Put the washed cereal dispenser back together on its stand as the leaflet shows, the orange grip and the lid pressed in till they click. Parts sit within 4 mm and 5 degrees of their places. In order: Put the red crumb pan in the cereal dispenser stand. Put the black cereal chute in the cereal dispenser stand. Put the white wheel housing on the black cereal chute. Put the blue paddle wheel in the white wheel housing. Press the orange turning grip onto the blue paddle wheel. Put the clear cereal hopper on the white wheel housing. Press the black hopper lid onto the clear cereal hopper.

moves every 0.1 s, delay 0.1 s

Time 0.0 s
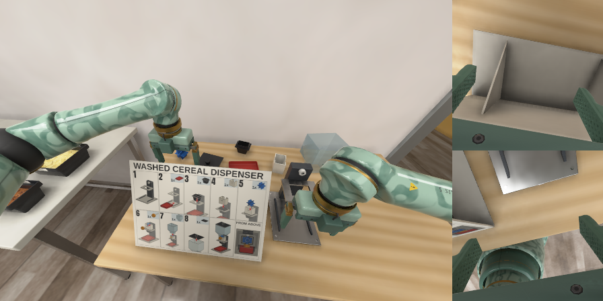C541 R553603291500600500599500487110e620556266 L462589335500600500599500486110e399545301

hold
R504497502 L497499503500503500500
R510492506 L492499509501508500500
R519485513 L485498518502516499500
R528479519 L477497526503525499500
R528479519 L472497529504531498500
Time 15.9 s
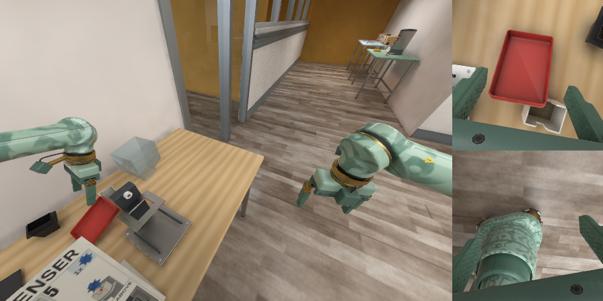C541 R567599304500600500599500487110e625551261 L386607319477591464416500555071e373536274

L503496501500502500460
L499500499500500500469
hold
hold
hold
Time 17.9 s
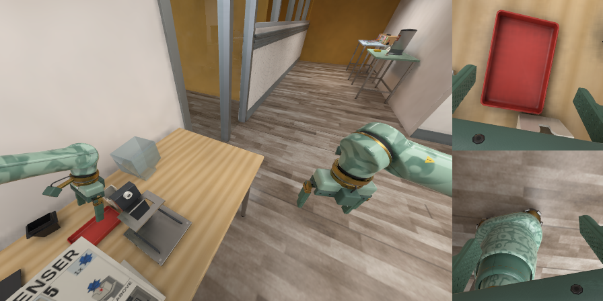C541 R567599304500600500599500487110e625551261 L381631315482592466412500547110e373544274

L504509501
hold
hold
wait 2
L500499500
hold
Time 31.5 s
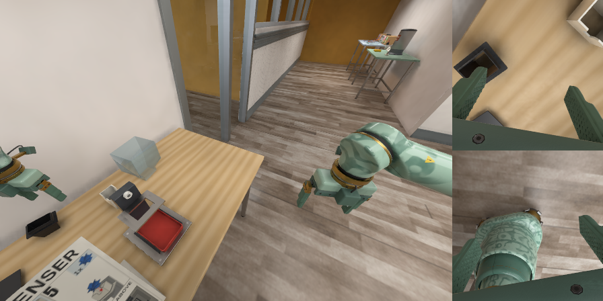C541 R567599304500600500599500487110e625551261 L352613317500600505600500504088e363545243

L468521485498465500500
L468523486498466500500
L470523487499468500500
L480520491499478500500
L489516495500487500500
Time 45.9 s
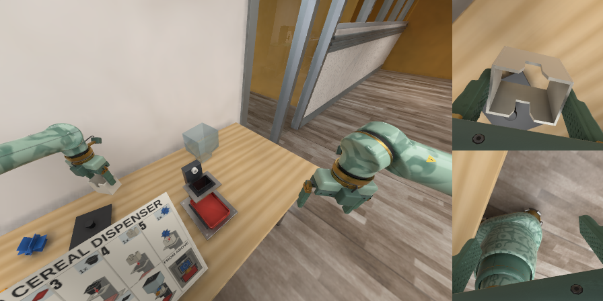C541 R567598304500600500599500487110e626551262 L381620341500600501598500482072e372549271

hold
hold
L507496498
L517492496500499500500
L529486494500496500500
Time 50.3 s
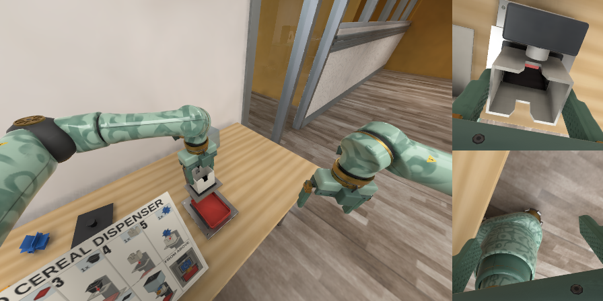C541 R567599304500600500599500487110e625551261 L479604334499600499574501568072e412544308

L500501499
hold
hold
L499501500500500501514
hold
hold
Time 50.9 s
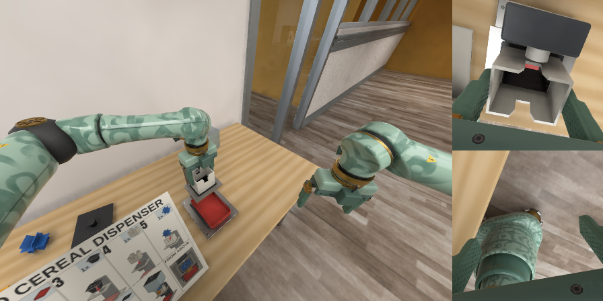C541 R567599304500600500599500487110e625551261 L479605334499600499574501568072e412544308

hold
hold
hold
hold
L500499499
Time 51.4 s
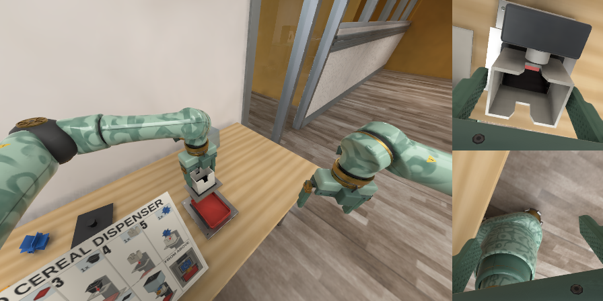C541 R567599304500600500599500487110e625551261 L479605334499600499574501568086e412545308

L500494499
L500487499
L498480499
L495477498
L484479495500501500470
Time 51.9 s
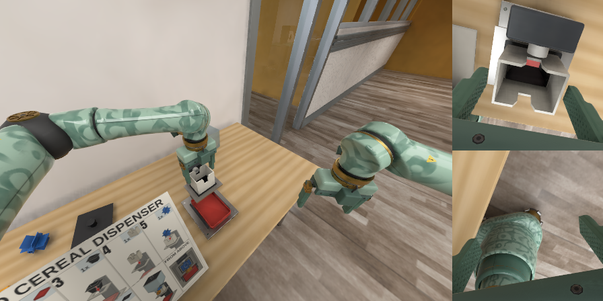C541 R567599304500600500599500487110e625551261 L478599334499600499574501567086e412541308

L468482491500502500500
L456485488500503499500
L450488486499503500500
L447490486499503500500
L447492485499503500500
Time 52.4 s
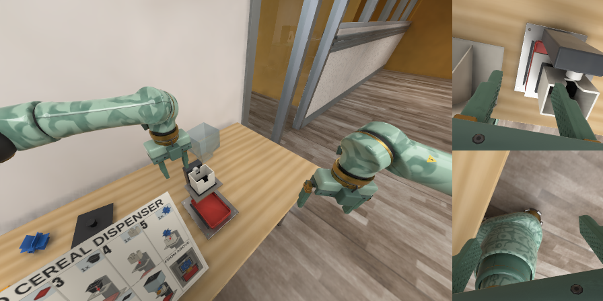C541 R567599304500600500599500487110e625551261 L458591329499600500577501564056e396536299

L446495485500504501500
L445498484500504501500
L446502484499504500500
L447506484499504500500
L447511485499504501500
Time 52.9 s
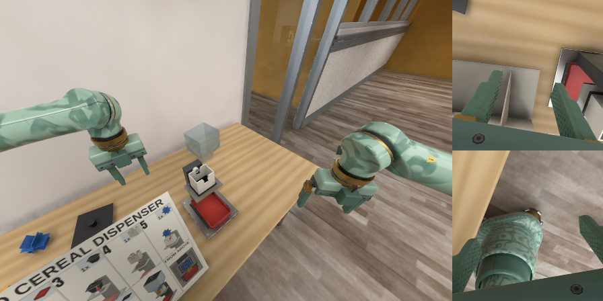C541 R567599304500600500599500487110e625551261 L430590321500600500581500559056e375538278

L448515485500504501500
L449517485500504501500
L450519485500504501500
L450519485500504500500
L449519485500504500500
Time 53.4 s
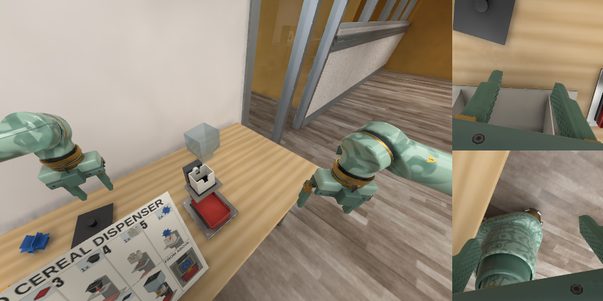C541 R567599304500600500599500487110e625551261 L402599313500600500585500552056e365540254

L449519486500504501500
L450519486500504501500
L451519486500504501500
L450519486500504500500e499502478
L451520486500504500500
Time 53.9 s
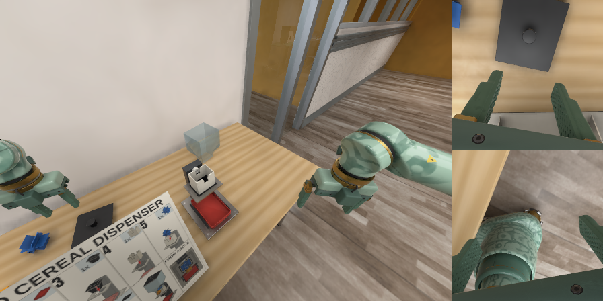C541 R567599304500600500599500487110e625551261 L375609305500600500589501546056e363539237

L452521487501504501500
L451522486500503501500
L452521486500503501500
L454522487e500505500
L456522488501502500500e500506504
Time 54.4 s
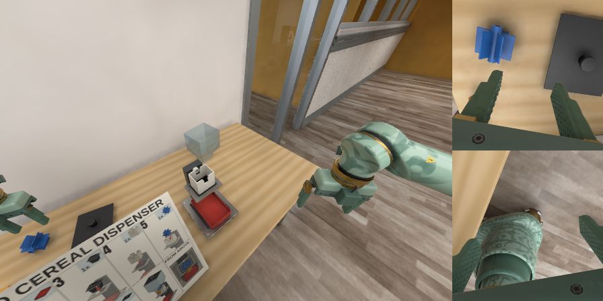C541 R567599304500600500599500487110e625551261 L349621298500600500592500540056e363540232

L465520491e500504507
L479517495500500501500e500502509
L491511498e500501507
L498505500500500501500e500501502
hold
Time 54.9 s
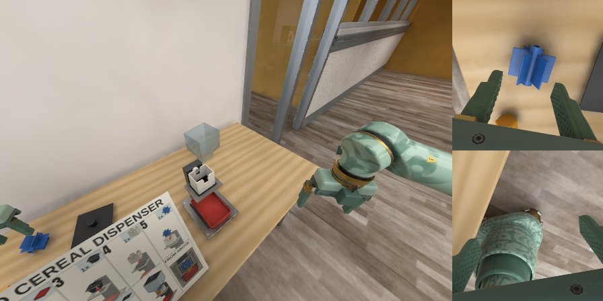C541 R567598304500600500599500487110e625551261 L336630294500600500592500539056e363542235

hold
L500499500
L501503500
L502511501
L503518503500501500500
L503524502
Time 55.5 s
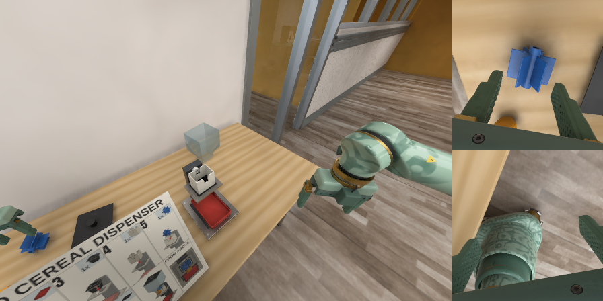C541 R567599304500600500599500487110e625551261 L336632295499600500592501539056e363543237

L501521501
L500512500
L500504499500500500460
L501501500500500500460
L500500500500500500460
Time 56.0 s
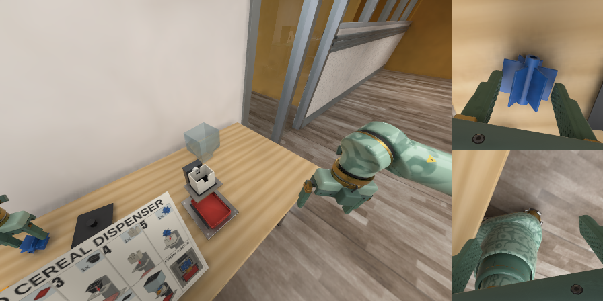C541 R567598304500600500599500487110e625551261 L337641295500600500592500538051e363544243

L500500500500500500490
L500500499500500500490
L500500499500500500490
hold
L500500500
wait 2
L500494500
L502487500
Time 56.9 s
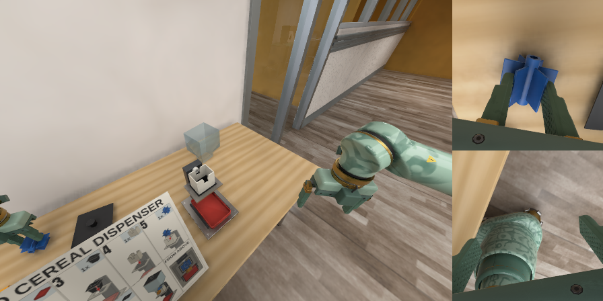C541 R567599304500600500599500487110e625551261 L337641295500600499592500538032e363544243

L512481503
L523477506500498500500
L534474510500497499500
L541472512500497499500
L545472513500497499500e500498493
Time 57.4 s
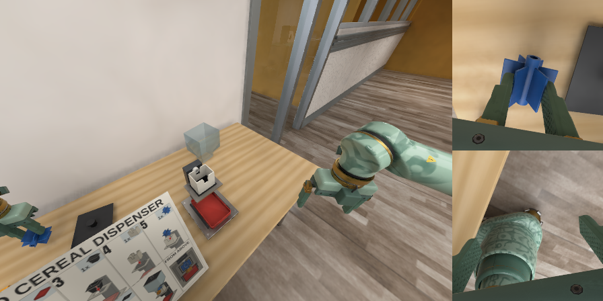C541 R567599304500600500599500487110e625551261 L346631298500600500592500540032e363542236

L546473513500497499500e500501498
L546474513500497499500
L546474513500497499500
L547474513499497499500
L547475513499497499500
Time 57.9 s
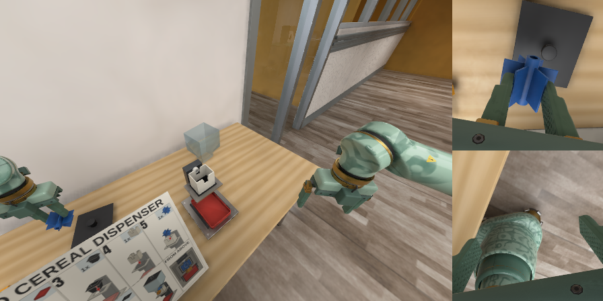C541 R567598304500600500599500487110e625551261 L370616305499600501589500545032e363541236

L548476514500496499500
L548476513500496499500
L549476512500496500500
L548477512500496500500
L548476512500497499500
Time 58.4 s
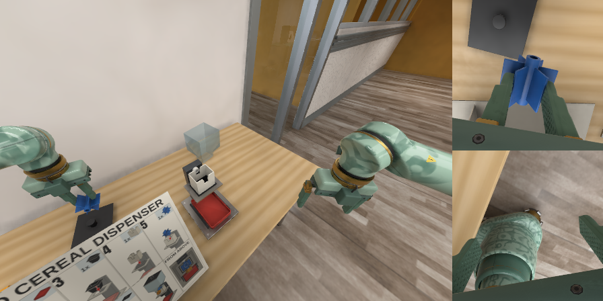C541 R567598304500600500599500487110e625551261 L396602312499600501586500552032e363540248

L548475512500497499500
L548475512500496499500e513495540
L548476512500496500500
L548479513500496500500
L549483512500496499500
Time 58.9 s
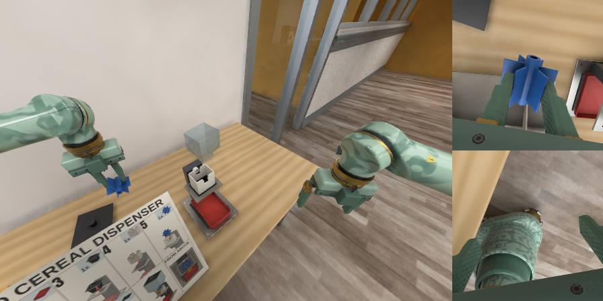C541 R567598304500600500599500487110e625551261 L421589319499600501582500557032e370538268

L552486513500497499500
L552489513500497500500
L552493513500497500500
L552495513501497499500
L553497513501497499500
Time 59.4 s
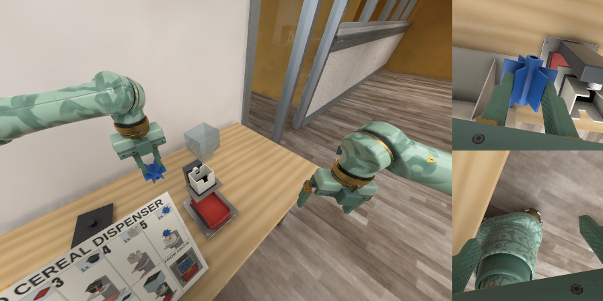C541 R567598304500600500599500487110e625551261 L448583326499600500578501562032e386533291

L553499513501497499500
L549502512501497499500
L543505511
L528508507501499499500
L515509504
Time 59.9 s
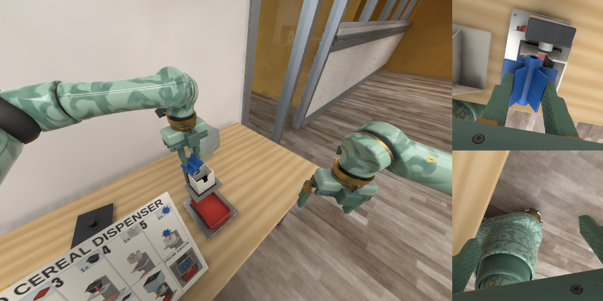C541 R567598304500600500599500487110e625551261 L475583333499600500575500566032e408530306

L505506502
hold
L499500499500500500500
hold
hold
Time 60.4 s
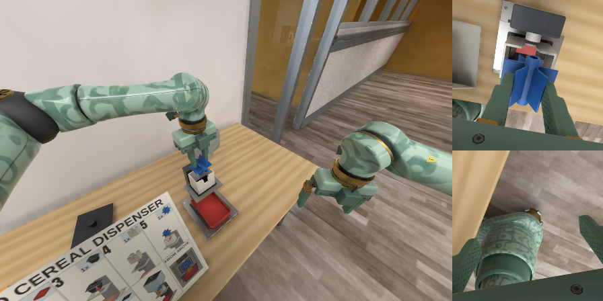C541 R567598304500600500599500487110e625551261 L479586334500600501574500567032e412531308

hold
L498504501499499500500
L497509501
L498511501
L499511500
L500510499
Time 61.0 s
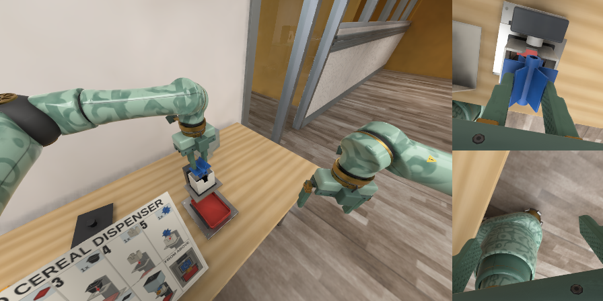C541 R567598304500600500599500487110e625551261 L478589334500600500574500567032e411533308

L500511499
L500511499
L500511500
L500510499
L500510499
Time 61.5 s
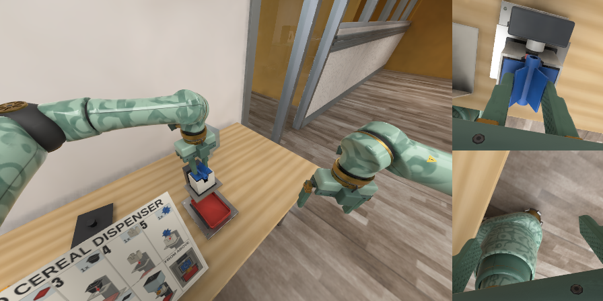C541 R567598304500600500599500487110e625551261 L478595334500600500574500567032e411537308

L500509499
L500509500
L500506500
L500504499
hold
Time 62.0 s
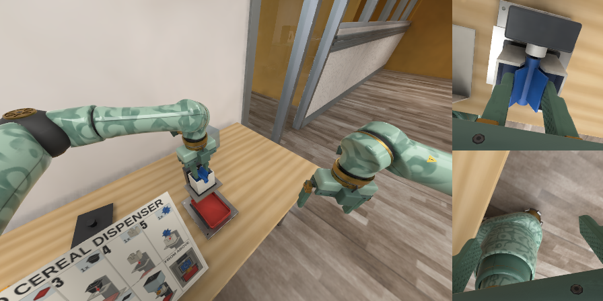C541 R567598304500600500599500487110e625551261 L479600334500600500574500567032e412540308

hold
hold
L499501500500500500510
L499501500500500500508
hold
hold
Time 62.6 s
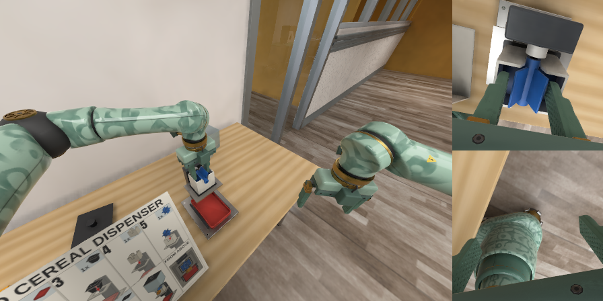C541 R567598304500600500599500487110e625551261 L478601334500600500574500567039e411540308

L500494499
L500486499
L495482498500502500500
L485482495501506501500
L469483491502513502526
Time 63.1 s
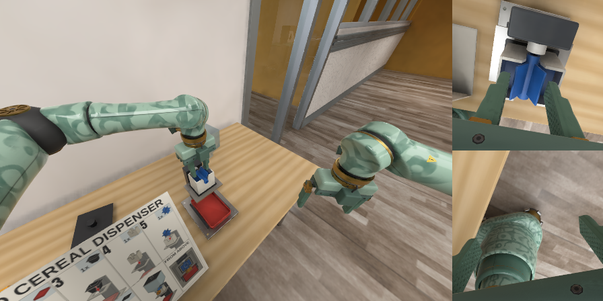C541 R567598304500600500599500487110e625551261 L478596334500600500575500567040e410538308

L453484487503522502500e457500477
L442487483504529502500e450504468
L438490482504533503500e447508460
L437492481505536503500e447509451
L439495481505536502500
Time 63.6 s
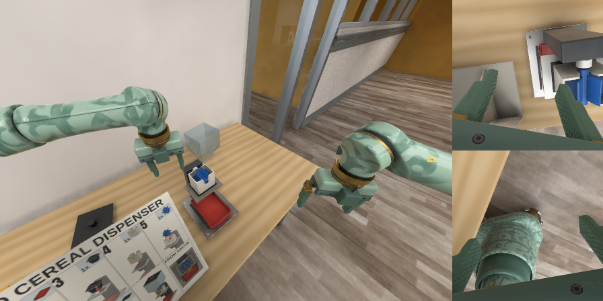C541 R567598304500600500599500487110e625551261 L453589327498600508595499530066e388538293

L442499480506536501500
L445503480506536500500
L447506479505536499500
L450509478505536498500
L451513477505537497500
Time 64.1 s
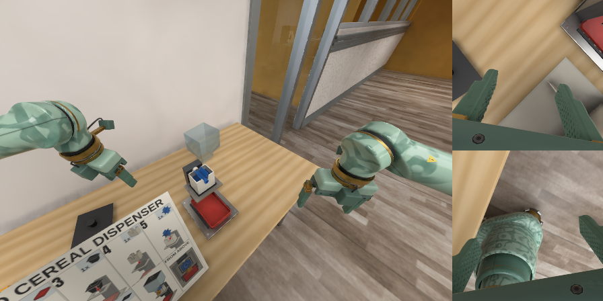C541 R567598304500600500599500487110e625551261 L423589316507598518593500463066e366540258

L454516477505536497500
L455518476505536496500e500499449
L455518475504537495500e502504459
L456519473503537495500e503506471
L456521471502537495500e502505481
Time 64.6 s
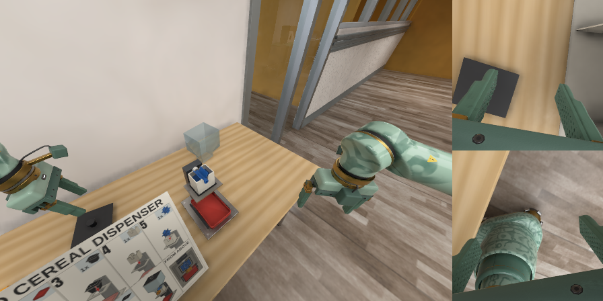C541 R567598303500600500599500487110e625551261 L398597304527595515550500413066e363537226

L457523471502537494500e501506492
L456524470501537494500e500506500
L455525468499537495500e499506508
L454526468498536495500e498505515
L452528467498536495500e498505519
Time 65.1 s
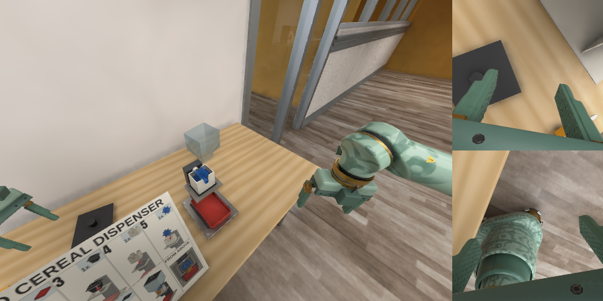C541 R567599304500600500599500487110e625551261 L374610288541591493484500401066e364541223

L450529466498536496500e497507525
L451530467497534497500
L453530469496530498500
L462526476497524499500
L476519486498515500500
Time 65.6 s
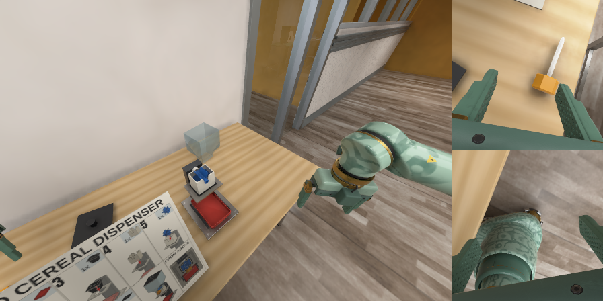C541 R567598304500600500599500487110e625551261 L348626270537586464430501429066e363544237

L488513494499508501500
hold
hold
L500500500
hold
